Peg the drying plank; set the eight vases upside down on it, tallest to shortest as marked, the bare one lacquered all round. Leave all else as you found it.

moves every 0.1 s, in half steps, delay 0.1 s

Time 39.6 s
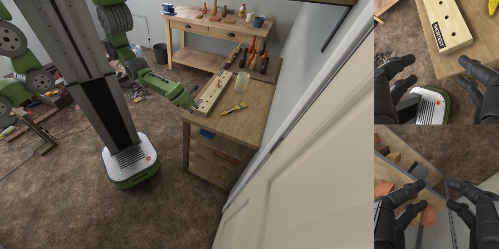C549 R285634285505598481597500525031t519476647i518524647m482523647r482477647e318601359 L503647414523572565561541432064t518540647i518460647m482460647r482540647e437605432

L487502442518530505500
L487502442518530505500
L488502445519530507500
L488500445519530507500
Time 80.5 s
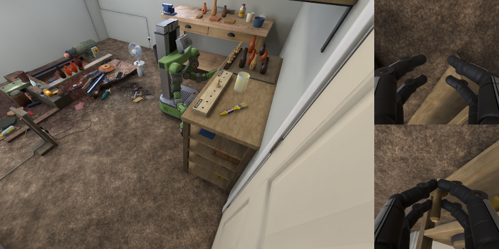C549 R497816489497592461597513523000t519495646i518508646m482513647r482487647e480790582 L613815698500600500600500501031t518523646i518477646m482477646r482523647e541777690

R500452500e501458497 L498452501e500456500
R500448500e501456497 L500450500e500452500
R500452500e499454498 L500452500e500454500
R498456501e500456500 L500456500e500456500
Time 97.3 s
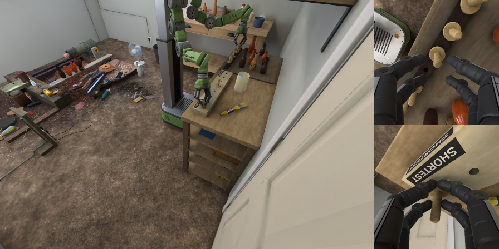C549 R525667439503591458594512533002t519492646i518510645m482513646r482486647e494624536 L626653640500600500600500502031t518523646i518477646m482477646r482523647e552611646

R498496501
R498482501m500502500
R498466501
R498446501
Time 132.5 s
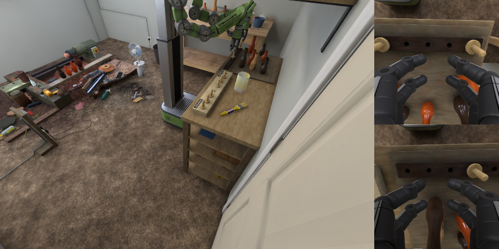C549 R603646593501600499548501588031t518476647i518524646m482524646r482477646e533611575 L633646646499600499548501588030t519523646i518477647m482477646r482523646e559605648

R531526576503500501500 L527526572
R526522559 L520522555
R517516539 L513514539
R509508520 L505506520
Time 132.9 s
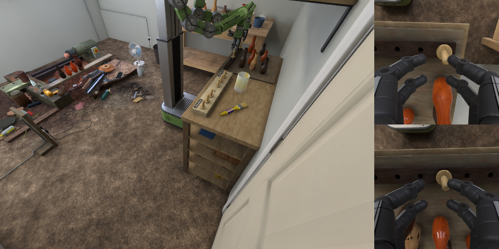C549 R611652611499600499548501588031t518476647i518524646m482524646r482477646e541608584 L640652663499600499548501588030t519523646i518477647m482477646r482523646e565605652

Re501462502 L499500507
L497498499502500499500
L496498497
Re499462498
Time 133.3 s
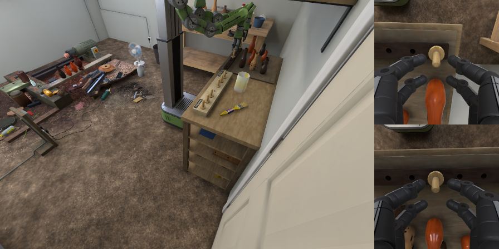C549 R612653613500600500548500588031t518476647i518524646m482524646r482477646e542607585 L641653666500600500548500588030t519523646i518477647m482477646r482523646e566606653

Re499462498
hold
R496500497 L495498496
hold
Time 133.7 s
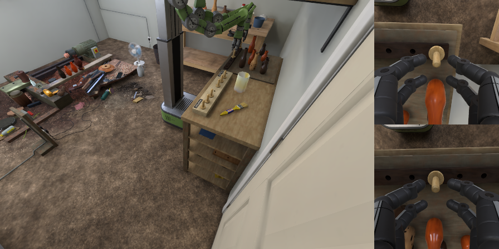C549 R612653613500600500548500588031t518476647i518524646m482524646r482477646e542607585 L641653666500600500548500588030t519523646i518477647m482477646r482523646e566606653

hold
R496498497
hold
R497502499 L497502499
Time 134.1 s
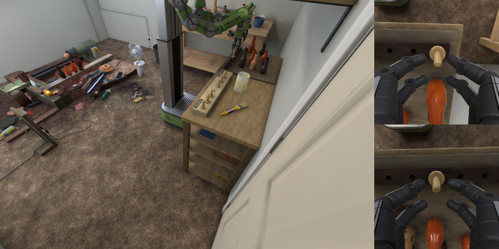C549 R612653613500600500548500588031t518476647i518524646m482524646r482477646e542607585 L641653665500600500548500588030t519523646i518477647m482477646r482523646e566606653

R497514499 L497514502
R496530497500502500500 L497530502
R496546497 L498546501
R497554499500500500500 L499556498
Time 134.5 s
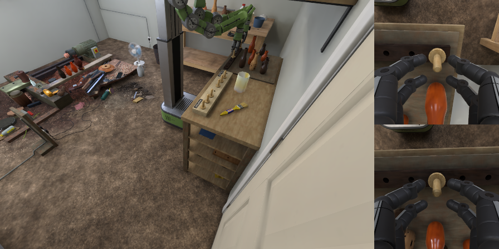C549 R612658613500600500548500588031t518476647i518524646m482524646r482477646e541609585 L641658666500600500548500588030t519523646i518477647m482477646r482523646e566608653

R496550500 L497552499
R496542500t500503500i500497500m500497500r500503500 L497542499t500497500i500504500m500502501r500497500
R496532500t500505500i500495500m500496500r500505500 L497530499t500495500i500505500m500504501r500495500
R497520499t500505500m500496500 L497522499i500505500
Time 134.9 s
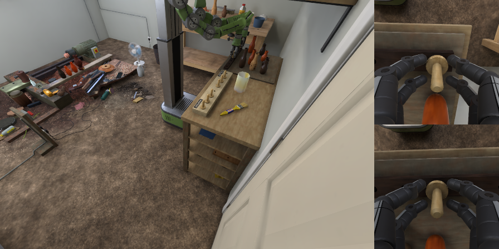C549 R612669613500600500548500588029t518478647i518523647m482522646r482478646e540612584 L641669665500600500548500588027t518522646i518479647m482478647r482522646e565613653

R497510499t500505500i500495500m500496500r500505500 L497510499t500495500i500506500m500506500r500495500
Rt500505500i500495500m500496500r500505500 L497502499t500495500m500506500r500495500
Ri500495500m500496500 Lt500499500i500502499m500502499r500499500
Rt500505498i500492497m500492497r500508497 L497498499t500491495i500516493m500515493r500486494
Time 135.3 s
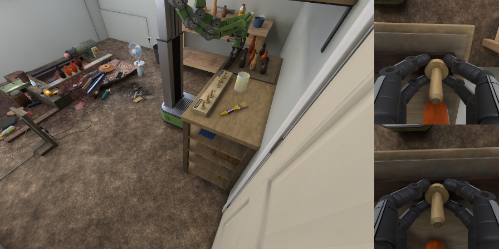C549 R612671613500600500548500588019t518483647i518518647m482519647r482483647e540612584 L641671665500600500548500588019t519517647i518483647m482482647r482518647e565615653

Rt500514494i500479491m500479491r500521491 Lt500482491i500528486m500527486r500474487
Rt500522489i500469483m500469484r500531483 Lt500484493i500524489m500523490r500477489
Rt500521489r500531483
Rt499521489i500470483m500470484r500531483 Lr500477490
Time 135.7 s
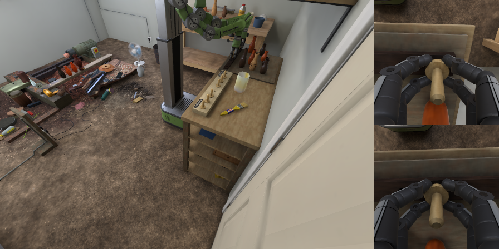C549 R612671613500600500548500588012t519487645i518515645m482515645r482485646e540612584 L641672665500600500548500588014t519516645i518486646m482486645r482516645e565615653

Ri500471484
Ri500470484m500470484
R496494497t498519490r500532482 L497494499
R497482499 L497482499
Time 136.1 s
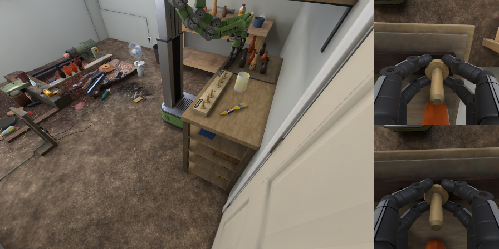C549 R612671613500600500548500588010t520488645i518514645m482515645r482485646e540612584 L641671665500600500548500588014t519515645i518486646m482485645r482516645e565615653

R497466499 L497468499
R498454497 L496456500
R492450491 L495452496
R486454476 L491458484
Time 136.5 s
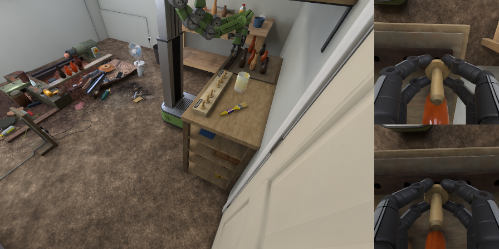C549 R612664613500600500548500588010t520488645i518514645m482515645r482485646e540611584 L641664666500600500548500588013t520515645i518486646m482485646r482516645e565612653

R478462457 L482470469m500522490
R465470435 L473482448
R458476418 L466492432
R453482409 L461500419
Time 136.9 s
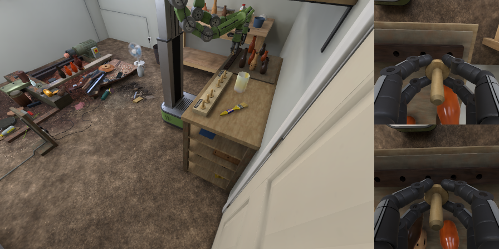C549 R607656602501600500548499588010t520488645i518514645m482515645r482485646e536613579 L637659657500600500548500588013t520515645i518486645m482486645r482516645e562611651

R452486406 L457506412
R452488406 L458508409t499485493i500524488m500524488r500476489
R452490406 L458508409498502501500
R452490403 L456506410t499483492i500527486m500527486r500473487
